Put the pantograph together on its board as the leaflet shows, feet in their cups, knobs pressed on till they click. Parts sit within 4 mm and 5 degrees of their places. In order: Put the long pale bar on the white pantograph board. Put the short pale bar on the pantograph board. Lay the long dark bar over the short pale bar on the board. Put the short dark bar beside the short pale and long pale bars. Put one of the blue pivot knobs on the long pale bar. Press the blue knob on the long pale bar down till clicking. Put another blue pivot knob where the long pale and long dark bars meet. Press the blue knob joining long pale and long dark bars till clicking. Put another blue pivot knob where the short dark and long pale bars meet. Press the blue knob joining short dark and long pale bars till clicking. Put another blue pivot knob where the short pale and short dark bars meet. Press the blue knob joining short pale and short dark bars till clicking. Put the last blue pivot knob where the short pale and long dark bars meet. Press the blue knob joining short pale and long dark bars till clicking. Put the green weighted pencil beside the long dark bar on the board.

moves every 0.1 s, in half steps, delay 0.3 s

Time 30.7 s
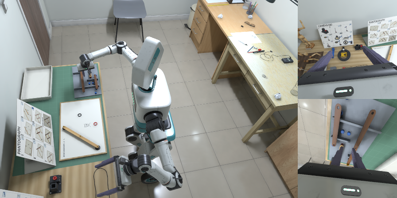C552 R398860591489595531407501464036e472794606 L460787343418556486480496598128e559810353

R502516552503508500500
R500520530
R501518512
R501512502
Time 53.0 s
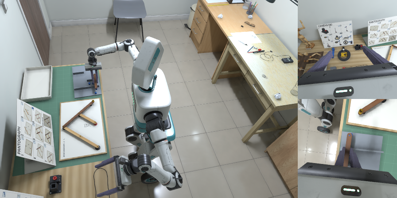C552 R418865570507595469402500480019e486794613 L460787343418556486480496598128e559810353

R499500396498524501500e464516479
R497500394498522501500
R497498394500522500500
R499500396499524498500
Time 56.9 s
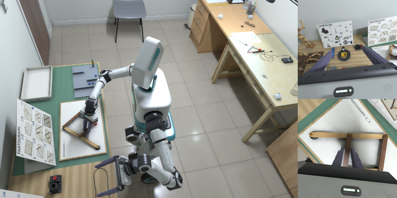C552 R417873460481595474419500559036e445820550 L460787343418556486480496598128e559810353

R500488500
R500476503
R500466513
R500462530500502500492
R502466556500504500500
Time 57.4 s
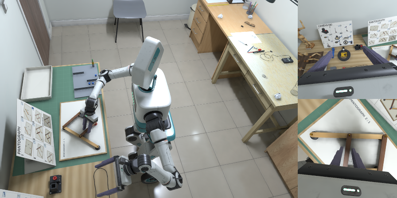C552 R417871460481595474419500559036e444820550 L460787343418556486480496598128e559810353

R503474580500504500500
R504486595500506500500
R505494602502506499500
R506498604502506499500
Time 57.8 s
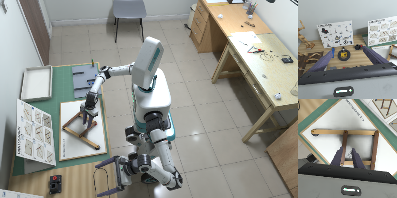C552 R417864469480594474420500561036e444817556 L460787343418556486480496598128e559810353

R504500605502506499500
R504500605502506499500
R504500605502506499500
R504500605500506500500
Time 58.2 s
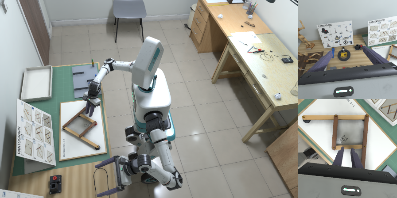C552 R418862491479594475423500564028e451815576 L460787343418556486480496598128e559810353

R504500605500508500500
R504500605502508499500
R504500605502506499500
R506502604500506500500
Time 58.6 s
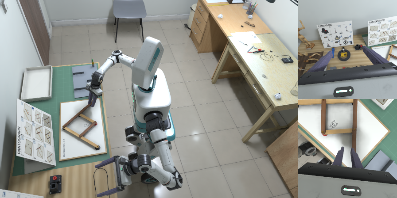C552 R419862514477594476426500568028e464809596 L460787343418556486480496598128e559810353

R505502602500506500500
R505506592502506499500
R502510579
R502516556500504500500
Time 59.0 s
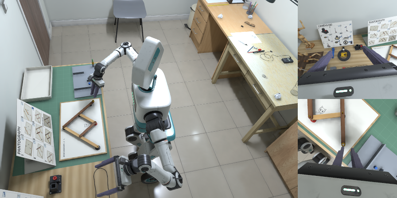C552 R420862537476594477430500571028e481799610 L460787343418556486480496598128e559810353

R501518537
R501518517
R501516504
R502510499
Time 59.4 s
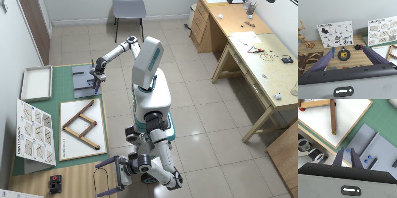C552 R420865552476594478432500574028e492789615 L460787343418556486480496598128e559810353

R500504500
hold
hold
R499510498
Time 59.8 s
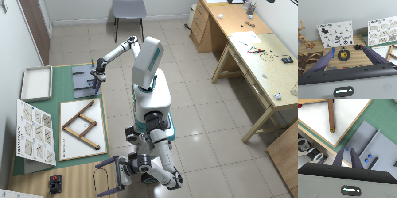C552 R420867553476595478432500574028e493789615 L460787343418556486480496598128e559810353

R499520498
R499528498
R502532499
R502528499
R500520500
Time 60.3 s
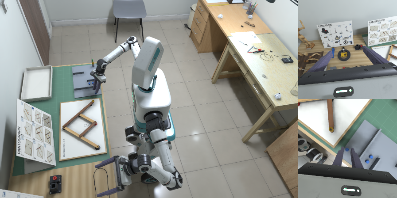C552 R420870553476594478433500574028e493790615 L460787343418556486480496598128e559810353

R498510501
hold
hold
R500500500499500498472
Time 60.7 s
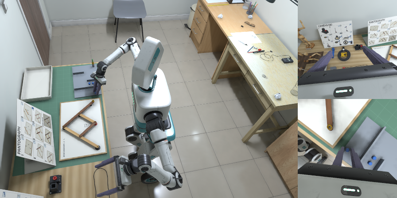C552 R420876553476595478433500574028e492792615 L460787343418556486480496598128e559810353

hold
hold
hold
hold
hold
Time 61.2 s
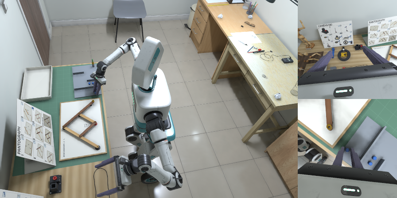C552 R420876553476595478433501574017e492792615 L460787343418556486480496598128e559810353

R502488499
R502474496
R502458483503498500500
R505452464502496499500
R512456436500492500500
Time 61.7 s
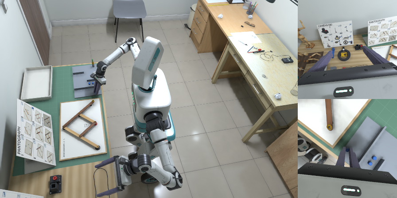C552 R420875553476595477433501574015e492791615 L460787343418556486480496598128e559810353

R513468412500488500500
R515482398500488500500e436544468
R516492392500488500500
R517496389500486500500
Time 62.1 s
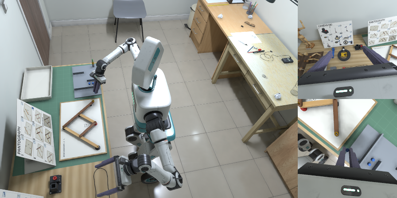C552 R422866545477595477430500572015e489793614 L460787343418556486480496598128e559810353

R519498390499486498500
R518498391498486501500
R518498391498486501500
R517498389498488501500
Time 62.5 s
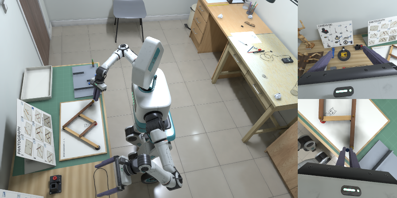C552 R425863522479595476424500564015e474804605 L460787343419556486480496598128e559810353

R517500389500488500500
R518498391500486500500
R519498390500486500500
R519498390500488500500
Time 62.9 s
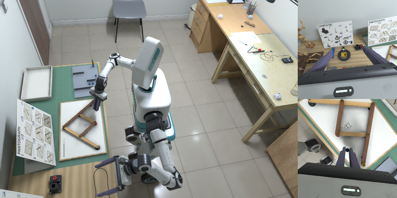C552 R429862498482595473417500556015e458814588 L460787343419556486480496598128e559810353

R518498391497486500500
R518498391497486500500
R518498391498488501500
R518498391498488501500
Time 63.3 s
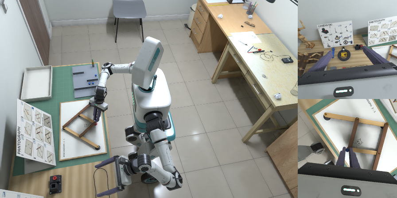C552 R434862474485595473412500548015e447818565 L460787343419556486480496598128e559810353

R517500394498486501500
R516502402498488501500
R513506415498490501500
R509512436497492500500
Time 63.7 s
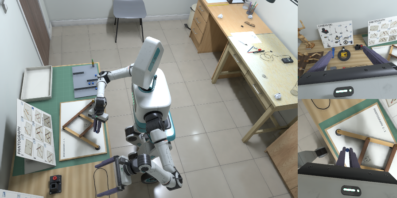C552 R438862450488595471408500539015e443818542 L460787343419556486480496598128e559810353

R506516458497494500500
R503516480
R501516494
R500510500500500500500
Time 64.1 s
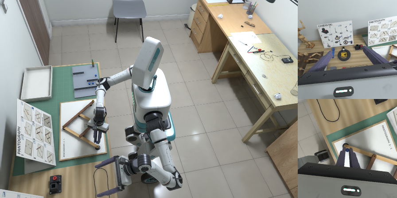C552 R441863432490595470405500532015e444817525 L460787343419556486480496598128e559810353

hold
hold
R500506500
R502512499
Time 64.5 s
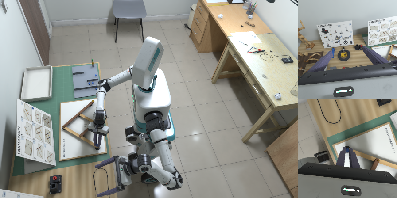C552 R441866429490595469405500531015e445818524 L460787343418556486480496598128e559810353

R502516499
R500516500500500500512
hold
hold
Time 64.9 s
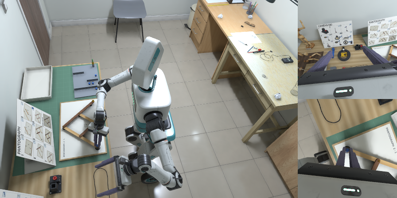C552 R441868429490595469405500531015e445818524 L460787343418556486480496598128e559810353

hold
hold
hold
hold
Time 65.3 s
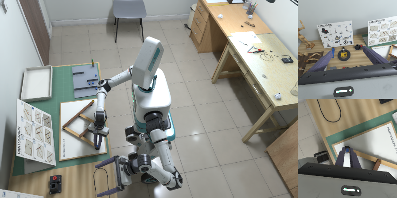C552 R441870429490595469405500530027e445819524 L460787343418556486480496598128e559810353

R502490499
R500482497
R498480491
R496486488
R496492491
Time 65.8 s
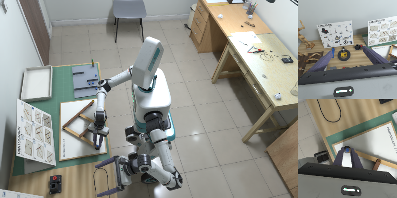C552 R441868429490595469405500531027e445819524 L460787343418556486480496598128e559810353

hold
hold
R500500500500500500473
hold
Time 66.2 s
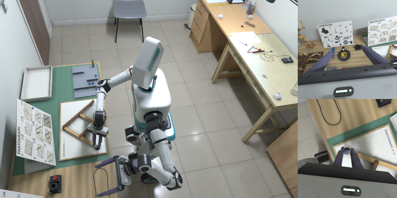C552 R441866427490595469405500531027e445817522 L460787343418556486480496598128e559810353

hold
hold
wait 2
R500502500
R500506500
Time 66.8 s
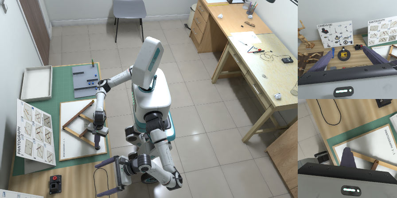C552 R441866427490595469405500531000e445817521 L460787343418556486480496598128e559810353

R500512500
R500516500
R500520503
R500528503
R500536503
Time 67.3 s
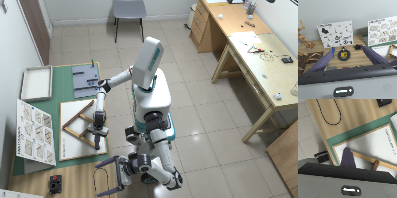C552 R441867427490595469405500530000e445817522 L460787343418556486480496598128e559810353

R500540503
R500546503
hold
hold
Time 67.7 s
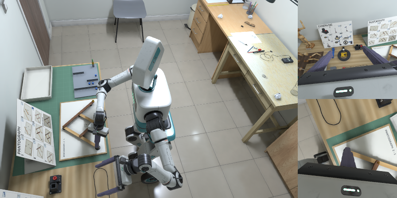C552 R441867427489594468405500530000e445818522 L460787343418556486480496598128e559810353

R500534503
R500520503
R500496503
R499474508502502499528
R495458526498506501500
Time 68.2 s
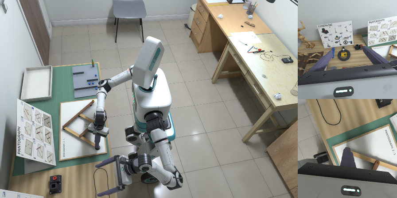C552 R441867427489594468405499530000e445818522 L460787343418556486480496598128e559810353

R490462550498510501500
R485476576500514500500
R481486595500518500500
R478494607500520500500e501512594
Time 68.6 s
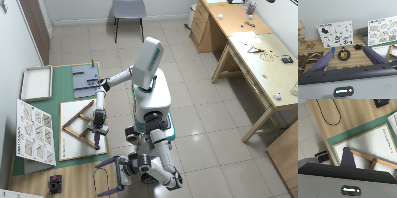C552 R440862430489595469405499532004e444816524 L460787343418556486480496598128e558810352

R478500610500520500500e509514598
R479504611502520499500
R479504611502522499500
R479504611500522500500
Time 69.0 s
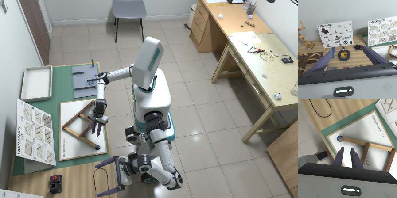C552 R436858449485594470410499544028e442817541 L460787343418556486480496598128e559810353

R479504611500520500500
R478504610502520499500
R478504610502520499500
R479504611501522502500
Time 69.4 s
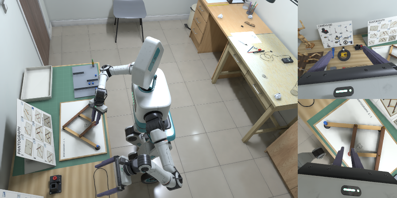C552 R432859473480594472418500558028e447818564 L460787343418556486480496598128e559810353

R479504611501522502500
R479502611500520500500
R479502611500520500500
R479504611500522500500
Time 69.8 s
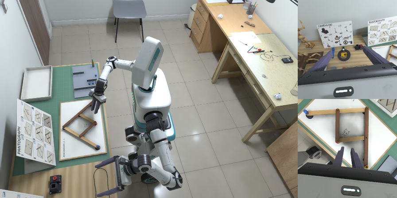C552 R427860497476594476428499570028e457814585 L460787343418556486480496598128e559810353

R479504611500522500500
R479502611500520500500
R479502611500520500500
R479502611501522502500
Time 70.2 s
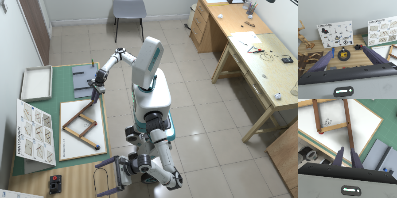C552 R422860522472594479440500580028e472806603 L460787343418556486480496598128e559810353

R479502611501522502500
R479504611500520500500
R479504609500520500500
R482508602500520500500
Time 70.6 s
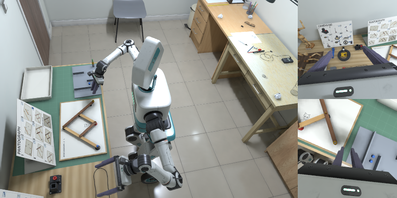C552 R417861546469594484454500589028e488794613 L460787343418556486480496598128e559810353

R483512591500516500500
R488518567501512502500
R493520543501508502500
R497520522
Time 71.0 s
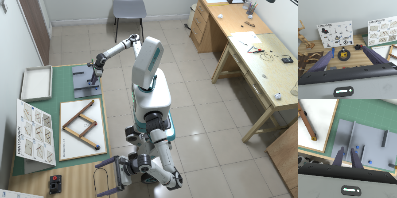C552 R413862569467594488468500595028e498784617 L460787343418556486480496598128e559810353

R498516507502502499500
R500510500
hold
hold
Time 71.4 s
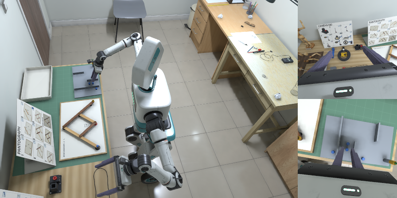C552 R411866580466593491474500597028e500781617 L460787343418556486480496598128e559810353

hold
R499510498
R499522496498500501500
R499532496
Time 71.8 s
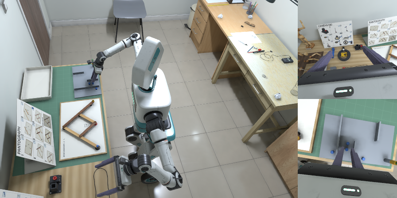C552 R411867580466594491474500597028e499782617 L460787343418556486480496598128e559810353

R499536498
R500530500
R501520502
R500512500
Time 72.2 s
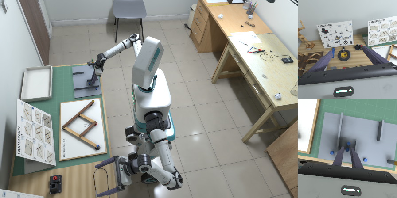C552 R411872579466593491474500597028e498784617 L460787343418556486480496598128e559810353

hold
R500500500
R500498500500500500472
hold
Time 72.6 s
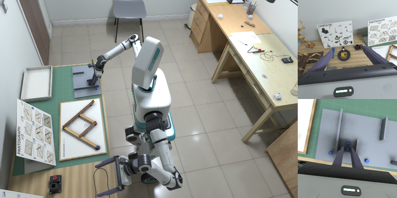C552 R410876579465593491474500597028e497785616 L460787343418556486480496598128e559810353

R500500500
hold
hold
hold
R500488500
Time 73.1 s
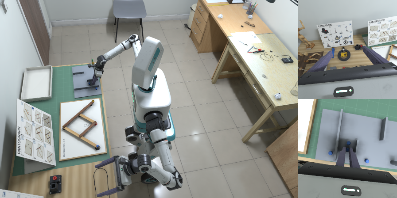C552 R410876580465593491474500597015e497785616 L460787343418556486480496598128e559810353

R500476497
R495460486
R491452472
R484456446
R475466424
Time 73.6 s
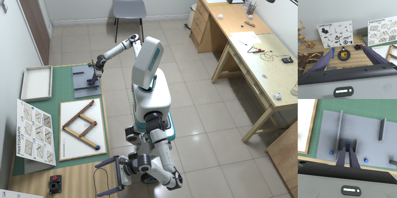C552 R411874579465593491474500597015e497784617 L460787343418556486480496598128e559810353

R468478409
R467488400e426562468
R467494397
R467494397
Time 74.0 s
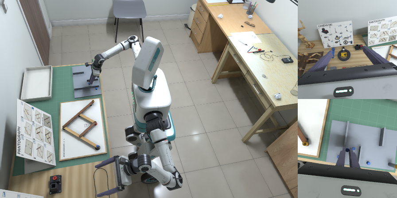C552 R407864568466593491474500597015e493789615 L460787343418556486480496598128e559810353

R468498399500502500500
R468498399
R468496399
R467496397
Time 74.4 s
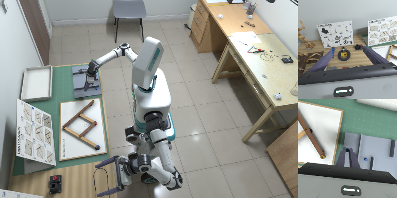C552 R400862546466594491474500597015e476803606 L460787343419556486480496598128e559810353

R468496399
R468496399
R468496399
R467496397
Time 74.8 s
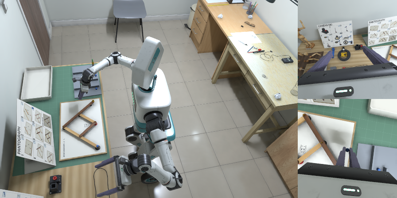C552 R393862524466594491475500597015e459811590 L460787343419556486480496598128e559810353

R467496397
R468496399498502501500
R468496399
R468498401
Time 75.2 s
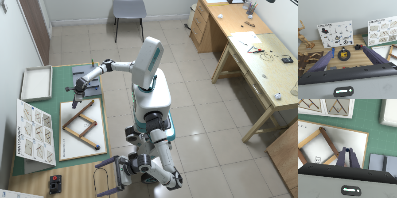C552 R386861502466594492475500597015e447814570 L460787343419556486480496598128e559810353

R471502409
R476506423
R480510445500500503500
R486514465
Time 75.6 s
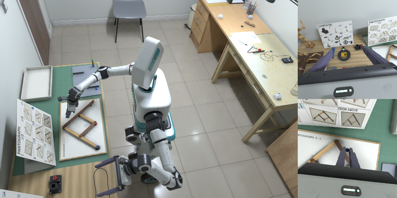C552 R380860479466594492476500597015e440812548 L460787343419556486480496598128e559810353

R492516483
R498516494
hold
R501504502
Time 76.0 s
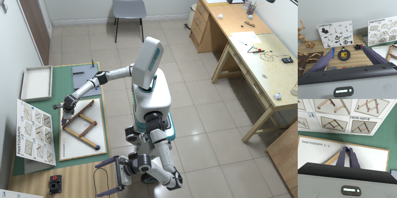C552 R376862466465594492476499597015e440809534 L460787343419556486480496598128e559810353

hold
hold
R500508500500500497500
R500514500
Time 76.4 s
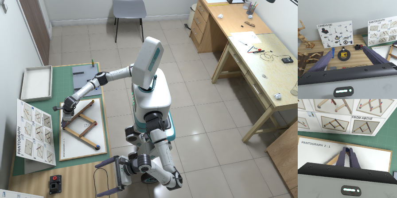C552 R375864466465593492476500597015e440810534 L460787343418556486480496598128e559810353

R500518500
R500516500500500500512
R500510500
R500504500
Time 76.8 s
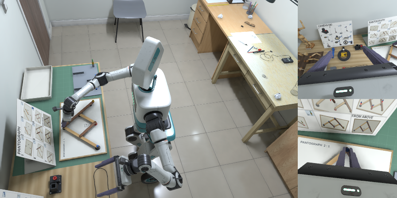C552 R375866466466594492476500597015e440811533 L460787343418556486480496598128e559810353

hold
hold
R500490500
R497480500
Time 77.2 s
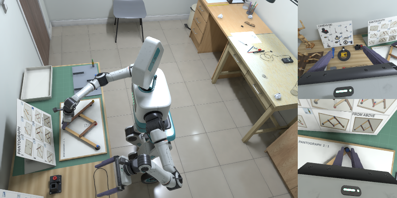C552 R375868466466594492476500597027e440812533 L460787343418556486480496598128e559810353

R490480497
R488486497
R490492497
hold
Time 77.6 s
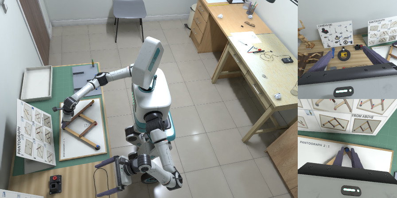C552 R375866466466594492476500597027e440811533 L460787343418556486480496598128e559810353

hold
R500500500500500500473
hold
hold
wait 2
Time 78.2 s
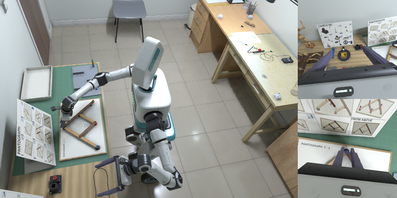C552 R374864465466594492476500597027e440809532 L460787343418556486480496598128e559810353

hold
hold
R500506500
R500512500
R502516499
